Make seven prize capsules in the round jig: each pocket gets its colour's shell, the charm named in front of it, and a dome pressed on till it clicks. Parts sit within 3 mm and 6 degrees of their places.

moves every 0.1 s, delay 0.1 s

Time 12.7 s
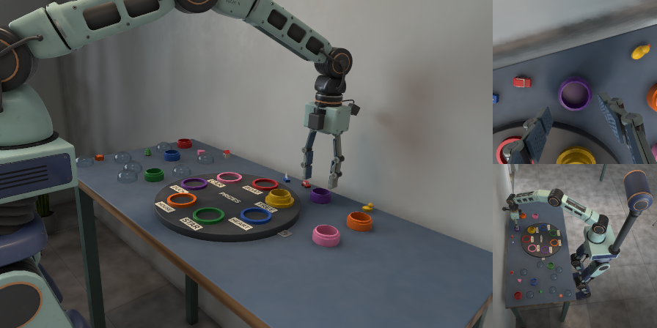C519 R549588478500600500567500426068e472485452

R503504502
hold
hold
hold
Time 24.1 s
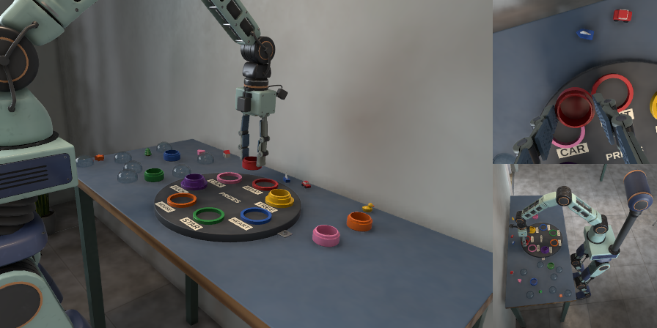C519 R509584497500600500567500426053e451458461

R519507473
R511508485
R505508492
R502506497
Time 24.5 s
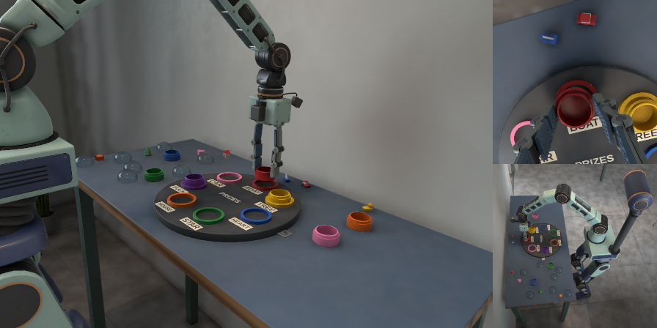C519 R515587489500600500567500426053e455460458

hold
hold
hold
R499504500
R499508500
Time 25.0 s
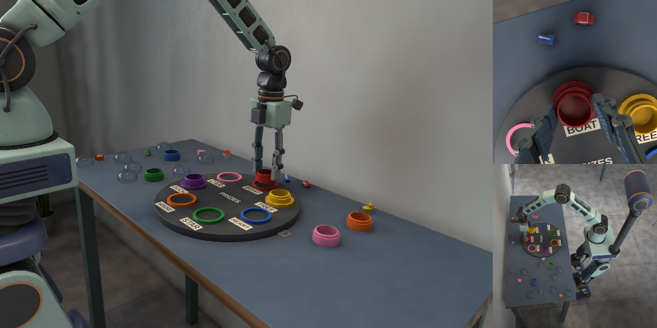C519 R515588489500600500567500426053e455461458

R500510500
R500509500500500500511
R500505500
hold
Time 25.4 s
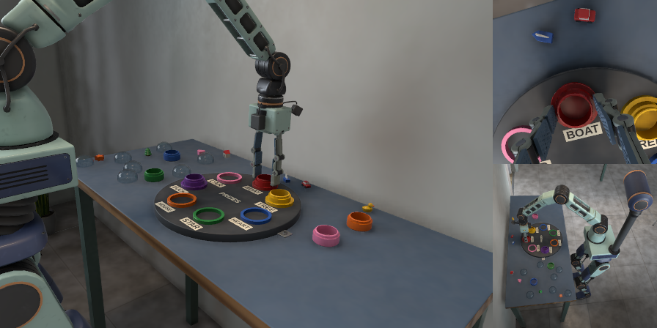C519 R515592489500600500567500426064e457463459

hold
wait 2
R501496501500495500500
R502493502500490500500
R505490506501485499500
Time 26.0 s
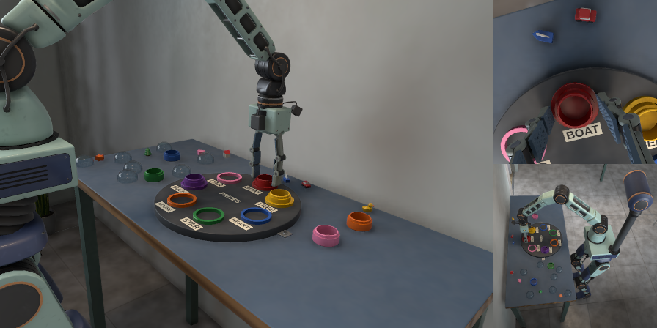C519 R515590489500600500571500429064e457462458

R508489511500482499464
R511490515500481500500
R513493518500480501500
R515495519500480500500
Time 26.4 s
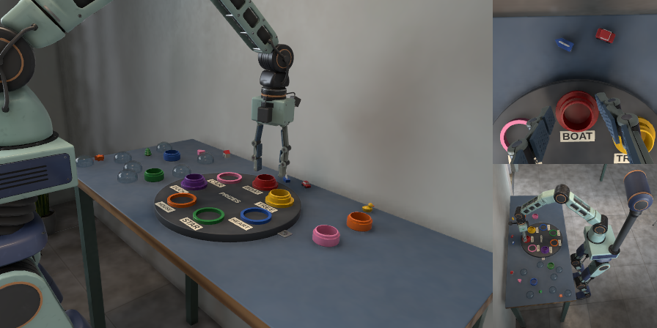C519 R520586496500600500589500454045e459465458

R515496520500481499500
R515497521500481500500
R516499520500481500500
R515502519500481500500
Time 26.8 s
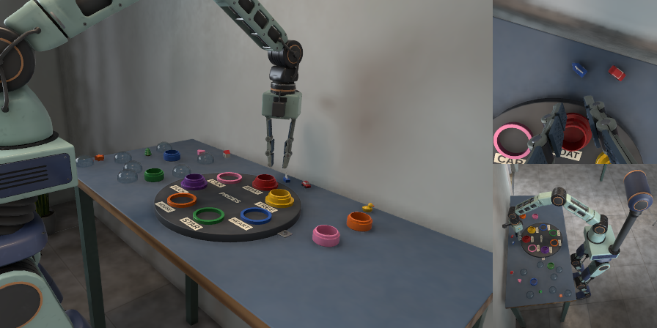C519 R526584503500600500598500478028e463473460

R514504519501481499500
R511507515501481499500
R507509509500482499500
R503508505500484500500
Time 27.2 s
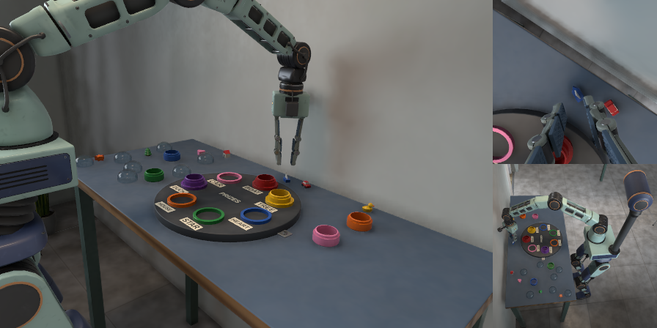C519 R531587511500600500600500510028e466481463

R501506502500487500500
R501502500501493499500
hold
R500500500500500500500
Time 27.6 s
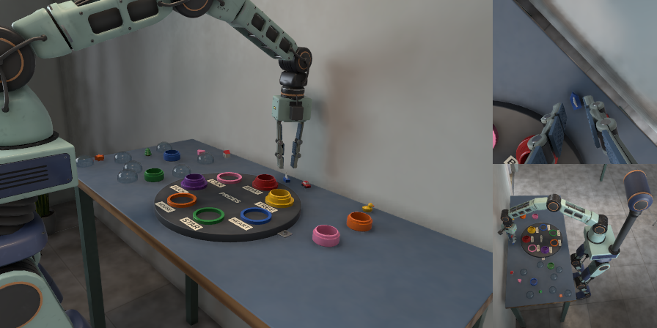C519 R531589511500600500597500522028e467482462

hold
hold
R500506500500497500500
R499512500500494500500
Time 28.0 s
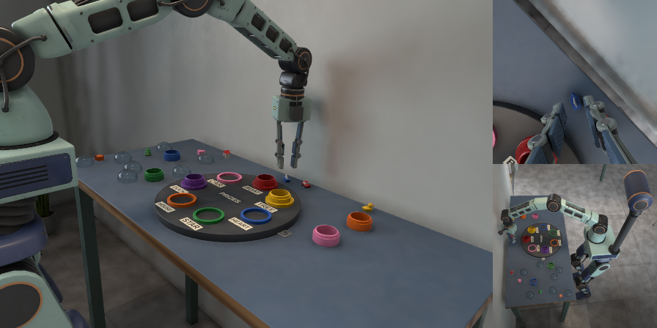C519 R531590511500600500597500524028e467484463

R500514500
R500511500500498500472
R500506500
R500503500
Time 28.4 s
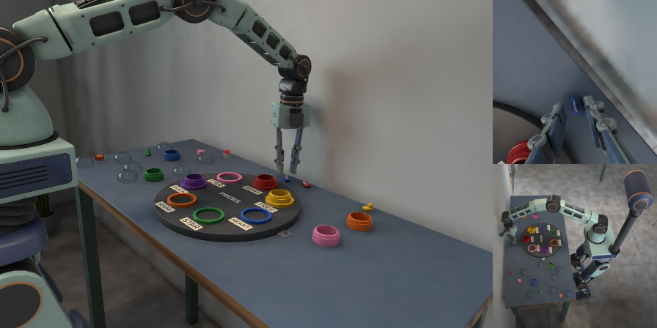C519 R531594511500600500596500528022e468486463

hold
hold
hold
hold
